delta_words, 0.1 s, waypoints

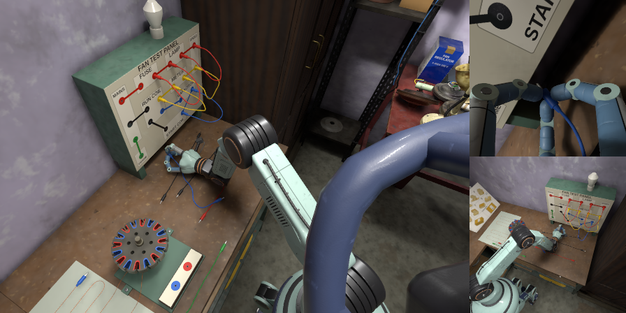R -226 803 661, -87 17 46, 15 99 -8, 11, tips 0 -16 132, 12 6 132, -10 5 132. Base. Camera 852, 4 77 63, 100 -5 0

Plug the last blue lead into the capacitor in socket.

R left 6 up 1 away 3 close 11t500503498i493497496m506498496 B500500500
